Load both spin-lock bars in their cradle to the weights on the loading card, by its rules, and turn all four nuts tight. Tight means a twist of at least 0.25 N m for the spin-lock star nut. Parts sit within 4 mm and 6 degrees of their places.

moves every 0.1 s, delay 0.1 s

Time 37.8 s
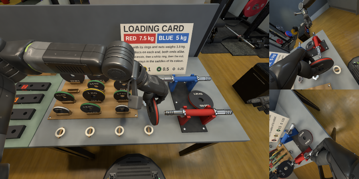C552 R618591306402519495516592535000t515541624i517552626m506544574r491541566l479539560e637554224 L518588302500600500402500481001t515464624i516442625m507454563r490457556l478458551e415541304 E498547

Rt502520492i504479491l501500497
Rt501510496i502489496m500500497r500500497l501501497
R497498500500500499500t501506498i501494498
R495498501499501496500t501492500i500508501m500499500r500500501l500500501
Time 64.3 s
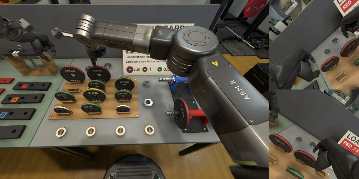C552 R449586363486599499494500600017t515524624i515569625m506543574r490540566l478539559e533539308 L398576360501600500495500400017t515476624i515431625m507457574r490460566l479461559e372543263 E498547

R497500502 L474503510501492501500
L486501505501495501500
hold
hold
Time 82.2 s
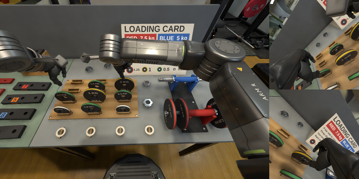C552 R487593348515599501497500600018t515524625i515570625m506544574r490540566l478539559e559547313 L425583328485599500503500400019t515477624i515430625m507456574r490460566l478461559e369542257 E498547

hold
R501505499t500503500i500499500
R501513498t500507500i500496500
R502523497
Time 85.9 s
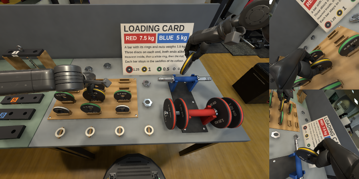C552 R571572351508599512419499559002t515535624i516560625m507545563r490543556l478542551e627548271 L449605329485599500503500400005t515468624i516440625m507456574r490460566l479461559e382547280 E498547

R558499501500483499500e506503489 Lt503471488i505529486
R557502501500483499500e503503494 Lm500500497r500500497l501500497
R557504501500483499500e500503500 Lt503471488i501528486m500500497r500500497l501500497
R555509501500483500500e497503506 L500496499500501500500m500500497
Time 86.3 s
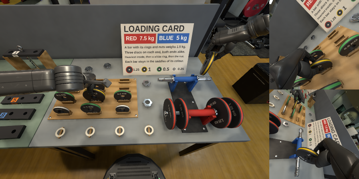C552 R595574352505599513408499539002t515535624i516560625m507545563r490543556l478542551e629549268 L449605329485599500503500400003t514466624i516442625m507456570r490460562l479461555e382547280 E498547

R551515501501483500500e495504511 L499490499m500500497r500500497l500500498
R543523501501482499500e493504512 L501479500501504500500
R533532500500482499500e490508516 L505467502501508500500t505471487m500500497r500499497l500499498
R517537499500483499500e490510516 L513460505501513500500
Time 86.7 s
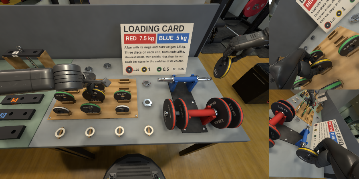C552 R611582353502599515402499519002t515535624i516560625m507545563r490543556l478542551e627551271 L450601329485599500500500400003t515466624i516442625m507456567r491460559l479461554e381544279 E498547

R502539499500485499500e491512513 L520458509500517500500m500500497
R492532498500488499500e494510509 L527464511500520500500m500500497r499499499l500499499
R489521498500491499500 L531470513500521500500
R491508498501495500500 L534477514500521499500e517491516
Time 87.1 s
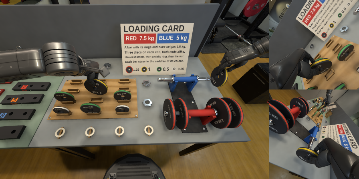C552 R613597353499599514400499500002t515535624i516560625m507545563r490543556l478542551e624556275 L459588333485599503476500403003t515466624i516442625m507456564r490459557l479459552e385538282 E498547

R495500498 L536481514500521499500m500499499r500499499l500499499e521491518
R498496498 L538485513501521499500e522495519
L539489513501521500500e524496520
L539492513501521500500e525500520
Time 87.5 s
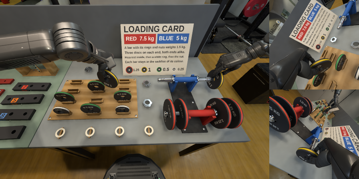C552 R611600353499599515400499497002t515535624i516560625m507545563r490543556l478542551e624556275 L476582340487599508446499416003t515466624i516442625m507455562r490458556l478458551e393536289 E498547

L539494512501521500500e525501519
L540498510500521499500e527504519
L540502509500521499500e529506519
L540503508500521499500e530508518
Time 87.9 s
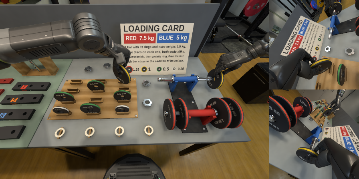C552 R611600353499599515400499497002t515535624i516560625m507545563r490543556l478542551e624556275 L490582345489599510427499432003t515466624i516442625m507455562r490458556l478458551e404537297 E498547

L539507507501522500500e530511517
L538509506501521500500e532512516
L538512505500521499500e533515515
L537513504500521499500e535517514
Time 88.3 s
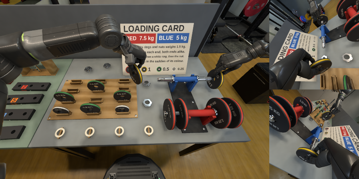C552 R611600353499599515400499497002t515535624i516560625m507545563r490543556l478542551e624556275 L506587348492599513410499456003t515466624i516442625m507455562r490458556l478458551e416542303 E498547

L536515502501521499500e535519512
L535516501501521500500e536519510
L532516501501520500500e536518508
L525513500500516500500e532516506
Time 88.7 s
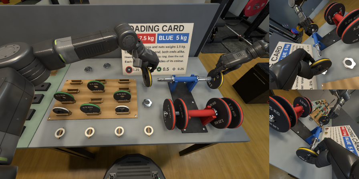C552 R611600353499599515400499497002t515535624i516560625m507545563r490543556l478542551e624556274 L522596350497599515401499487003t515466624i516442625m507455562r490458556l478458551e429550307 E498547

L517508499500511499500e522511503
L509502498501506499500e514506502
Le507502501
hold
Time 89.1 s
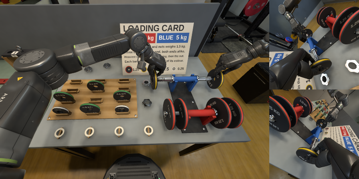C552 R611600353499599515400499497002t515535624i516560625m507545563r490543556l478542551e624556274 L527599350499599515400500497003t515466624i516442625m507455562r490458556l478458551e434553308 E498547

hold
hold
L499496498500500500500
hold
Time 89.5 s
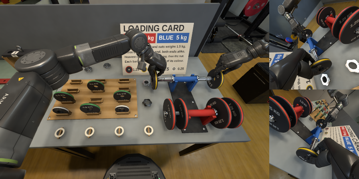C552 R611600353499599515400499497002t515535624i516560625m507545563r490543556l478542551e624556274 L527599351499599515400500497003t515466624i516442625m507455562r490458556l478458551e434553308 E498547

hold
hold
R498495497 L498495498
R496494497 L497495497
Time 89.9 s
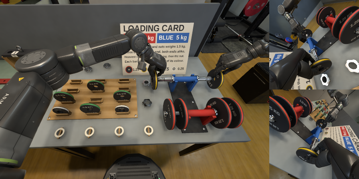C552 R611600353499599515400499497002t515535624i516560625m507545563r490543556l478542551e624556274 L527599350499599515400500497003t515466624i516442625m507455562r490458556l478458551e434553308 E498547

L496495497
L497495498
hold
hold
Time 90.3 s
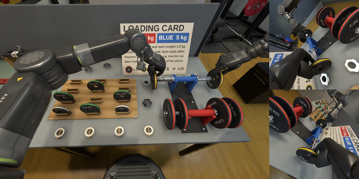C552 R610599353499599515400499497002t515535624i516560625m507545563r490543556l478542551e624556274 L526599350499599515400500497003t515466624i516442625m507455562r490458556l478458551e434553308 E498547

hold
R497494498 L500495497
R495493498 L502494497500501500500
R494493498 L504493497
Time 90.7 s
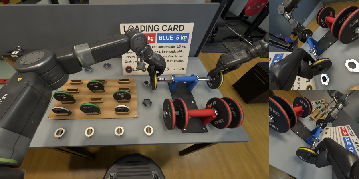C552 R609599353499599515400499497002t515535624i516560625m507545563r490543556l478542551e624556274 L527599350499599515400499497003t515466624i516442625m507455562r490458556l478458551e434553308 E498547

R494493498 L504493498500501500500
R494494498 L504494497
R493494498 L504495497
R493494498 L505495498
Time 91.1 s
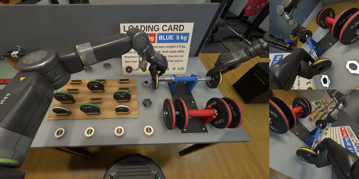C552 R608599353499599515400499497002t515535624i516560625m507545563r490543556l478542551e624556274 L529598350499599515400499498003t515466624i516442625m507455562r490458556l478458551e436553308 E498547

R493494498 L505495499
R493495498 L505495499
R492495498 L504495498
R494495498 L503495498
